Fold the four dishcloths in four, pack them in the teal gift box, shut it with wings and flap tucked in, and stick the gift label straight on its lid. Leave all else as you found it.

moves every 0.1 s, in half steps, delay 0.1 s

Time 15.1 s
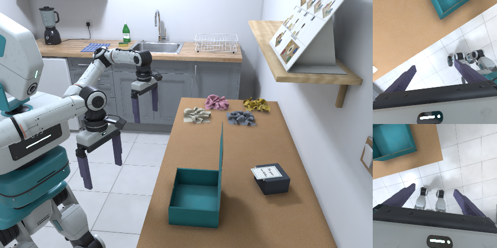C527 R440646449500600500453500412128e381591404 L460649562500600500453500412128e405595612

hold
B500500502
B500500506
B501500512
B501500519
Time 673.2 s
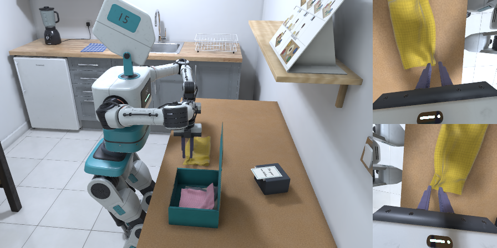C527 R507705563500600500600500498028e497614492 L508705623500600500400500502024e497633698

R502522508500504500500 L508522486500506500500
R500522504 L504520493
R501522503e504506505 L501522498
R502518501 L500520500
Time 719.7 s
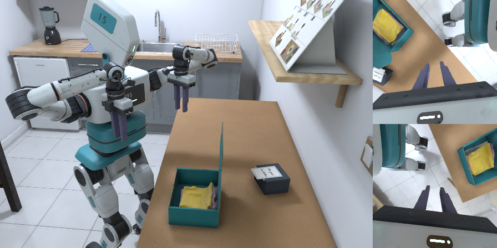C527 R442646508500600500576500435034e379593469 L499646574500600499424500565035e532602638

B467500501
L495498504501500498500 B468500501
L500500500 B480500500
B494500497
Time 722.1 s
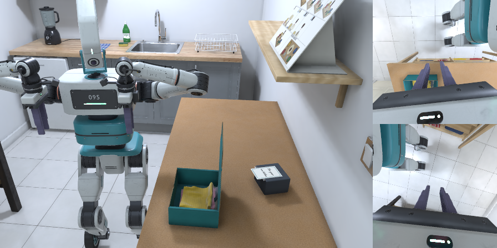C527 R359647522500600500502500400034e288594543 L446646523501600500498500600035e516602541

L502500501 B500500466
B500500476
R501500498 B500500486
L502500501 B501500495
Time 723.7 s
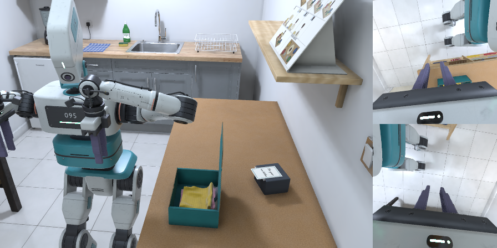C527 R345646477500600500490500401034e277593507 L432646468500600500510500600035e503602477

B562500499
B558500499
B552500499
B545500500
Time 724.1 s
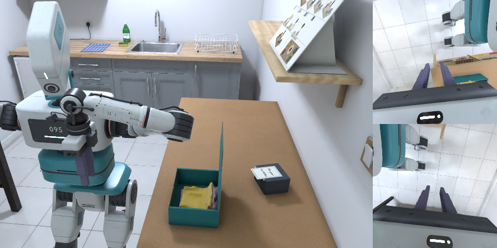C527 R342647449500600500490500401034e274593480 L429646440500600500510500599035e500602449

B536500500
B527500500
B517500499
hold
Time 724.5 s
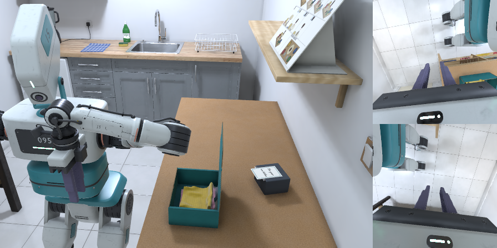C527 R340647433500600500490500401034e272593463 L427647424500600500510500599035e498602433

B501500503
B499500509
B500500516
B500500523
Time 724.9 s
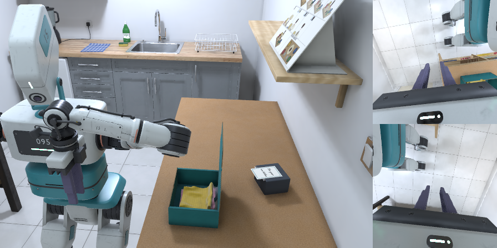C527 R340646431500600500491500400034e273593460 L428646423500600500509500600035e498602432

B501500529
B501500535
R501500498 B500500541
B500500547
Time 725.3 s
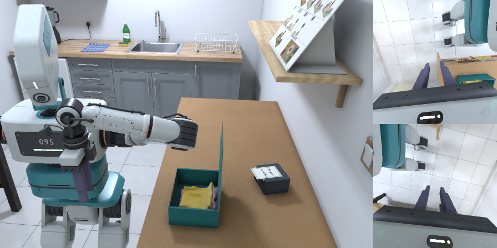C527 R347646427500600500499500400034e277593450 L434646426500600500501500600035e504602441

L502500501 B500500553
B500500558
B500500562
B500500567
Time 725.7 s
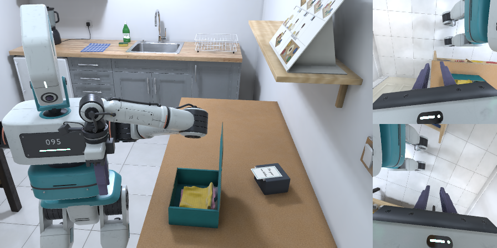C527 R360647421500600500515500401034e287593433 L446646434500600500485500599035e513602460

B500500571
L502500501 B500500574
B500500577
B500500579
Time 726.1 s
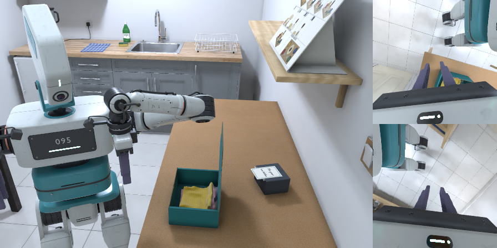C527 R378647416500600500536500407034e305593412 L460646447500600500464500593035e519602487

B500500581
B500500583
B500500584
R502500501 B500500584
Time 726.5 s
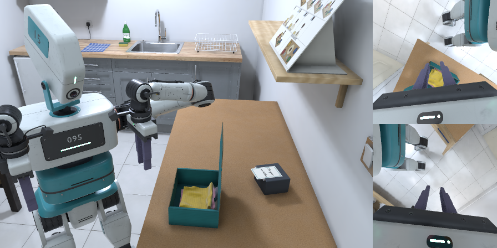C527 R401647415500600500558500418034e330593394 L472646466500600500442500582035e520602520

B500500583
B500500582
B500500581
B500500579
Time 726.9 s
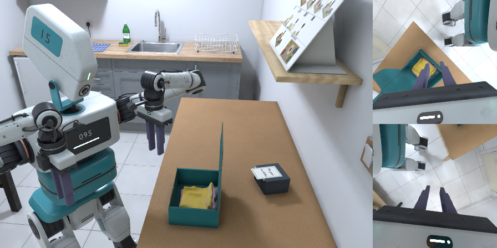C527 R423647421500600500577500436034e360593382 L479646488500600500423500564035e511602552

B500500577
B500500574
B500500570
B500500566
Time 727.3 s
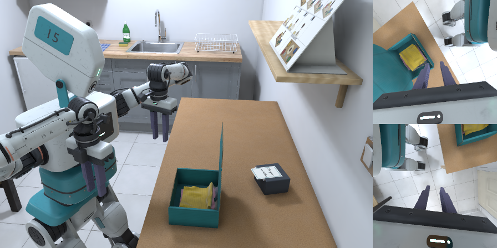C527 R442647431500600500590500456034e390593378 L481646509500600500410500544035e497602579

R498500499 B500500562
B500500557
B500500552
B500500546
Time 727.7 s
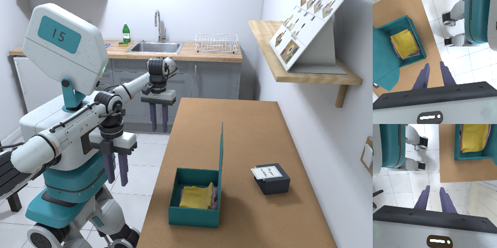C527 R455647442500600500596500473034e414593380 L478646526500600500404500526035e481602598

B500500540
L499500497 B500500534
B500500528
B500500522
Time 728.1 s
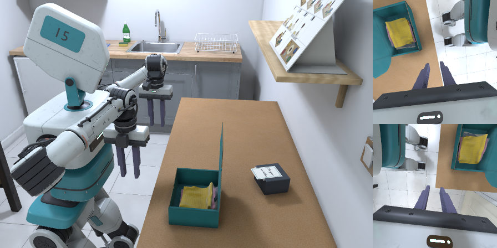C527 R462647450500600500599500486034e430593384 L474646537500600500401500514035e468602608

B500500515
R499500497 B500500508
B503500502
B514500500
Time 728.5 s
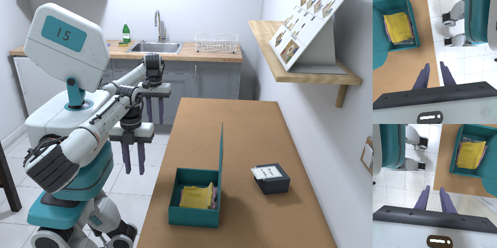C527 R465647454500600500600500491034e435593386 L473646541500600500400500509035e463602612

L503500499 B526500499
B530500499
B521500500
hold
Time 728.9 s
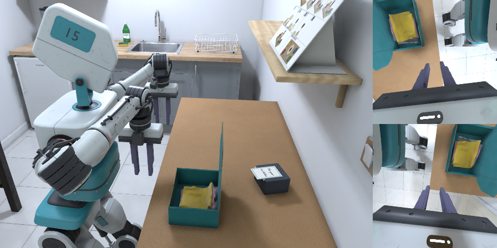C527 R474647453500600500600500491034e444593385 L482647540500600500400500509035e472602610

hold
hold
hold
hold
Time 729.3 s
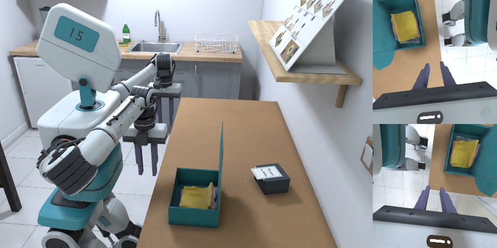C527 R475646453500600500600500491034e446593385 L483646540500600500400500509035e474602610

hold
R517500499 L517500496
R538500500 L537500492
R550500498 L551500489e507488485
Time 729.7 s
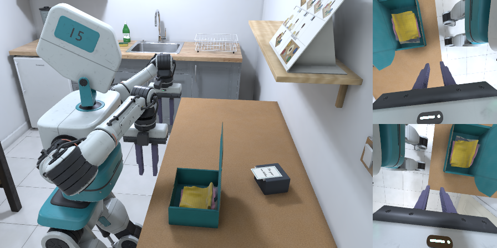C527 R477646452500600500600500491034e447594385 L485646539500600500400500509035e474602610

R558500498 L556500490e505484484
R563500496 L561498488e513492480
R568500497 L567500487e518498474
R572500497 L570502485
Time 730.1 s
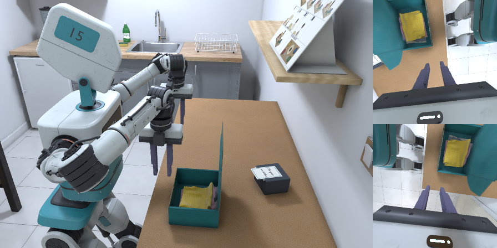C527 R489646452500600500600500491034e452594388 L497646537500600500400500509035e477600606

R575500497 L573500484
R577500498e531500530 L573500484
R574500498e530498532 L572500486
R571498499e528500534 L569500486
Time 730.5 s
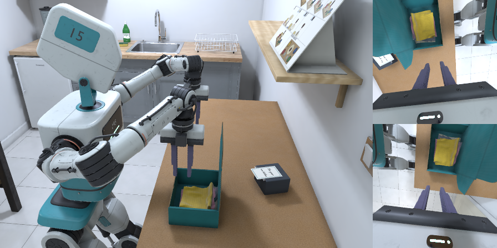C527 R505646451499600500600501491034e459595395 L513646534499600501400499509035e482601598

R569500498e530502535 L568500485
R564500499e528504534 L562500487
R557500500e525504532 L557498488
R548500499e522504530 L548500490
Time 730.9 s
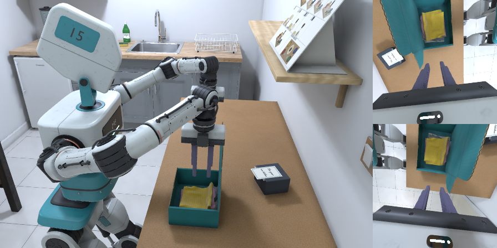C527 R520646451499600500600501491034e466595403 L527646531499600501400499509035e487601589

R540498499e518502528 L540500492
R533502499e516504524 L532502494
R528504501e514504520 L528504493
R526508500e511504516 L525508494
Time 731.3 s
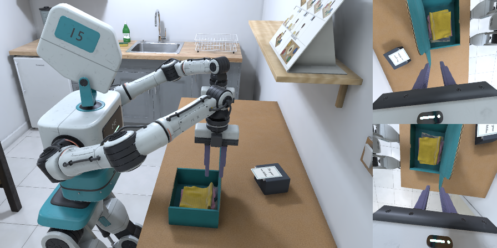C527 R530646451500600500600500491034e470596409 L537646529500600500400500509035e489601582

R523510500 L522510495
R516512500 L517510496
R511512502 L511512497
R506514501 L506514499
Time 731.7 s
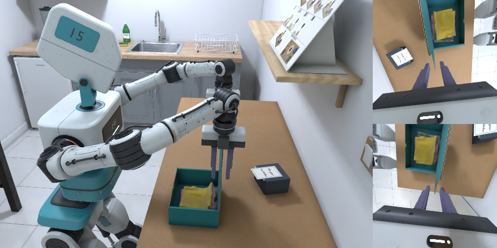C527 R534648451500600500600500491034e472598412 L541648528500600500400500509035e491602579

R502518501 L500518500
R500522500 L498522499
R499524502 L498526499
R499526502 L500526500
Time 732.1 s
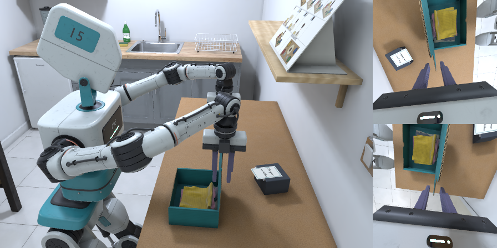C527 R535652451500600500600500491034e473599411 L542652528500600500400500509035e491604579

R500524500 L500524500
R500520500 L501520498
R500514500 L500514500
R500508500 L500508500
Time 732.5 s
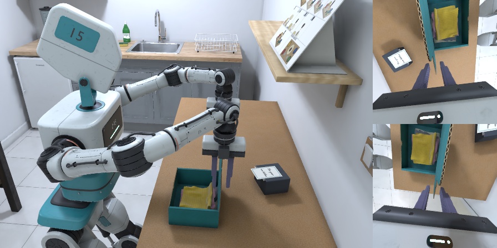C527 R535657451500600500600500491034e473602410 L542657527500600500400500509035e492607581

L500502500
hold
hold
R500500500500498500475 L500500500500500500474
hold
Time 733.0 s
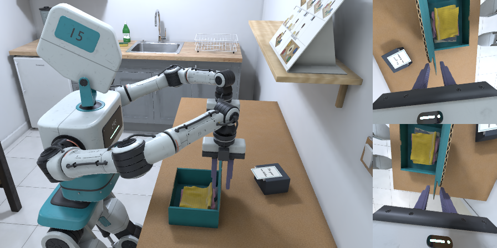C527 R535658451500600500600500491034e473602410 L542658527500600500400500509035e492607581

hold
hold
hold
hold
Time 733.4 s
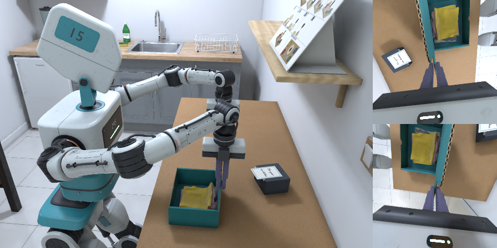C527 R535658451500600500600500492007e473602410 L542658527500600500400500509007e492607581

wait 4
R500500500500504500500 L499500502500496500500
R497500501500510500500 L497500501500492500500
R494500501500516500500 L494500499500484500500
R493500500500522500500 L491500499500478500500e496492507
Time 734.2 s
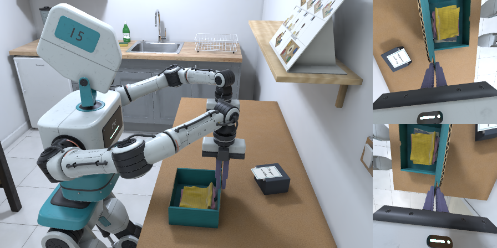C527 R535658451500600500599500488007e473602409 L542658527500600500400500506007e492607581

R490500501500528500500 L490500501500472500500e495490509
R486500503500534500500 L488500500500466500500
R488500504500536500497e494488499 L488500497497464501500
R487500506502536501500 L486498496497464501497
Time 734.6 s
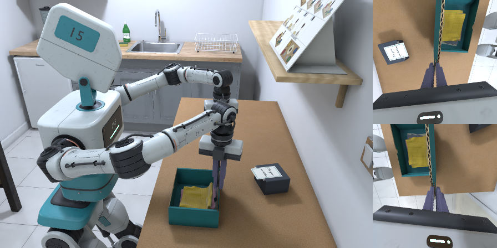C527 R533658452500600500595500468008e472601408 L539659527500600501401500485008e491606583

R488498509502536501500 L485498493500464500500
R490500505500538500506 L485500493502464501500
R490500508500536500500 L488500493500464500508
R489500510500536500500 L488500493498462499500e496490502
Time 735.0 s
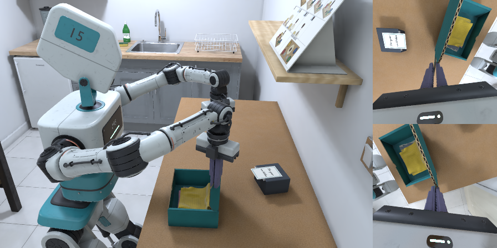C527 R530658453501600500582500443003e471600407 L536658527500600500409500459008e490606584

R489500510499534502500 L490500494500464500500
R493498507502522501497 L494498494499478502500
L498500496
hold
